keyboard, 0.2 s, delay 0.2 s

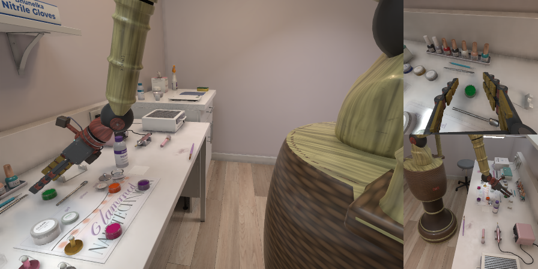R -437 316 497, -77 63 -11, -14 -1 99, 65. Camera 373, 0 34 94, 100 0 0

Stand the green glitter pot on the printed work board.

> d1 f4 x8
